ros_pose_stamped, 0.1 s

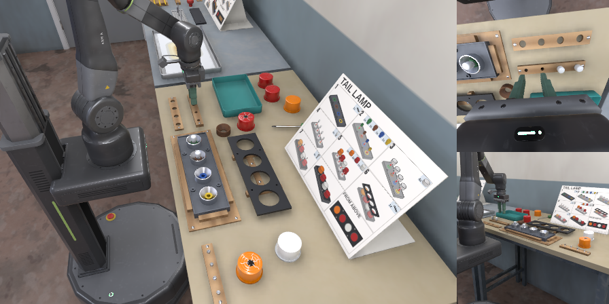R 362 87 96, 0 -1 -100, 1 100 -1, 32. Base. Camera 236 -891 760, 18 70 -69, 97 -25 0
pose: {position: {x: 0.3622, y: 0.0875, z: 0.0963}, orientation: {x: -0.003, y: -1.000, z: 0.003, w: 0.002}}
gripper: {position: 0.0319}
base: {forward: 0.0000, left: 0.0000, turn_left: 0.000}

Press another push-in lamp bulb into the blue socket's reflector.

pose: {position: {x: 0.3700, y: 0.1365, z: 0.0911}, orientation: {x: -0.003, y: -1.000, z: -0.001, w: 0.002}}
base: {forward: 0.0000, left: -0.0001, turn_left: 0.000}
